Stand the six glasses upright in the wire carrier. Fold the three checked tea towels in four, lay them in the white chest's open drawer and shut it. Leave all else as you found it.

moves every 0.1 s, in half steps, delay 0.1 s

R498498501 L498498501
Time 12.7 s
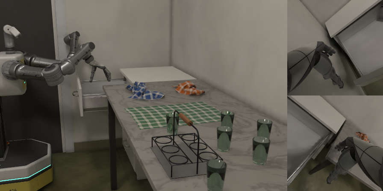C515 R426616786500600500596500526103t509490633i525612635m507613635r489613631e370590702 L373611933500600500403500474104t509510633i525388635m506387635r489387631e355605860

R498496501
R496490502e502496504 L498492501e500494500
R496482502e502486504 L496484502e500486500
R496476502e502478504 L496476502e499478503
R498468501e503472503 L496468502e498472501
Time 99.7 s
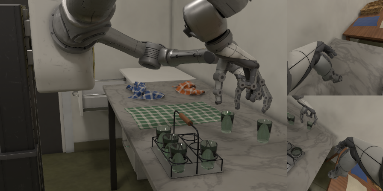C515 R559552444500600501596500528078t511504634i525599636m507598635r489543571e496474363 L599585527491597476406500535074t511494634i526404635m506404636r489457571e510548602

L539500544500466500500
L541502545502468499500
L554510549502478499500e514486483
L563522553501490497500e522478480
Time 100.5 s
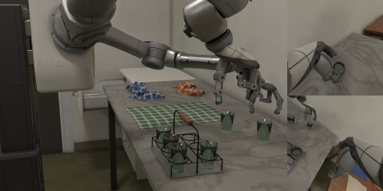C515 R559552444500600501596500528078t511504634i525599636m507598635r489543571e496474363 L620596546498597474400500507077t511495634i526403635m506402636r489457571e513547596

L496540502t500496500i499502500m500502500
L496536502t500499500i500501500m500501500
L496530500t500498500i500501500m500501500
L497524499t500493500i500504500m500504499r500500498
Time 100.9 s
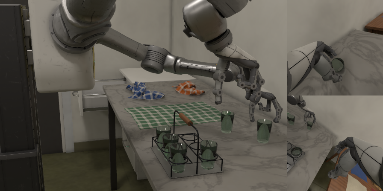C515 R559552444500600501596500528078t511504634i525599636m507598635r489543571e496474363 L620605546498597474400500507073t511493634i526404635m506403636r489457571e512551593

L498516501t500500499i500501500m501500500r500500501
L496508502t500494500i500504500m500504500r500500499
L496502502t499503500i500499500m500499500r500500501
hold
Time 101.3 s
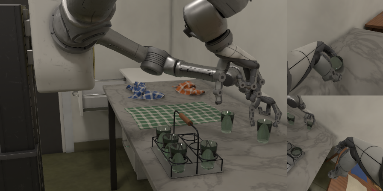C515 R559552444500600501596500528078t511504634i525599636m507598635r489543571e496474363 L620608546499597474400500507067t512489634i526407635m507406635r489457570e512552591

Lm500499500r500500501
Lt500498500i500502500m500502500
Lt501494500i500506500m500506500
Lt501491500i500509500m500509500
Lt502490500i500510500m500511500
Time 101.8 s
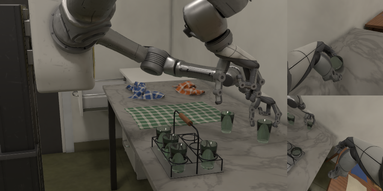C515 R559552444500600501596500528078t511504634i525599636m507598635r489543571e496474363 L620608546499597474400501507066t512490634i526408635m507407635r489457571e512553591

Lt502490500i500510500m500511500
Lt500498500i500501500m500501500
Lt500492499i499503500m500501499r500500497
Lt501484497i499505499m500504498
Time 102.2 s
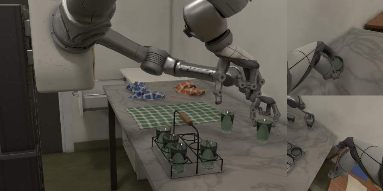C515 R559552444500600501596500528078t511504634i525599636m507598635r489543571e496474363 L620608546499597474400501507050t513483634i526417636m507417636r489457571e512553591

Lt501485497i499507499m500506498r500500497
Lt501483497i499511498m500510498r500500497
Lt501484497i499512498r500500497
Lt501484497r500500497
